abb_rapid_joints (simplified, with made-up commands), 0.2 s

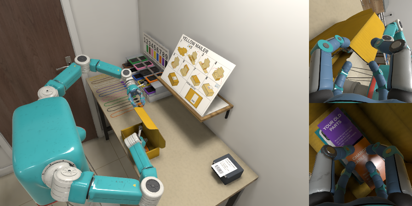R joints 65 42 -74 116 -131 60 -1, 437 -37 903, 36 43 -83, 15 -90 -40, 31, tips 0 -22 123, 22 0 123, 0 22 123, -22 0 123. L joints 84 63 -85 91 -14 47 -57, 499 107 1095, -3 -91 -41, 43 -38 82, 51, tips 0 32 123, 32 0 123, 0 -32 123, -31 0 123. Torso joints 463. Base. Camera 152 -762 1900, 35 67 -65, 89 -46 0
T_ROB_R: MoveAbsJ [65.2,41.6,-73.8,115.9,-130.9,60.4,-1.4], v10, fine, tool0;
T_ROB_R: g_MoveTo 31.4;
T_ROB_R: Set_thumb [0.0,-22.4,123.1];
T_ROB_R: Set_index [21.9,0.0,123.0];
T_ROB_R: Set_middle [0.0,22.4,123.4];
T_ROB_R: Set_ring [-22.4,0.0,123.5];
T_ROB_L: MoveAbsJ [84.5,63.2,-84.5,90.9,-14.5,47.3,-57.1], v10, fine, tool0;
T_ROB_L: g_MoveTo 50.9;
T_ROB_L: Set_thumb [0.0,31.8,123.4];
T_ROB_L: Set_index [32.0,0.0,123.3];
T_ROB_L: Set_middle [0.0,-32.5,123.3];
T_ROB_L: Set_ring [-31.4,0.0,123.1];
Set_torso [462.5];
Set_base [0.0,0.0,0.0];

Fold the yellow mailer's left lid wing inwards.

T_ROB_R: MoveAbsJ [64.4,41.4,-74.6,115.0,-131.4,59.9,-1.7], v40, fine, tool0;
T_ROB_R: g_MoveTo 49.6;
T_ROB_R: Set_thumb [0.0,-22.3,122.8];
T_ROB_R: Set_index [22.3,0.0,123.5];
T_ROB_R: Set_middle [0.0,40.4,127.4];
T_ROB_R: Set_ring [-39.4,0.0,127.5];
T_ROB_L: MoveAbsJ [83.5,64.7,-84.0,89.9,-14.2,50.1,-57.7], v150, fine, tool0;
T_ROB_L: g_MoveTo 50.8;
T_ROB_L: Set_thumb [0.0,32.0,122.6];
T_ROB_L: Set_index [31.9,0.0,123.1];
T_ROB_L: Set_middle [0.0,-32.8,123.2];
T_ROB_L: Set_ring [-31.6,0.0,123.5];
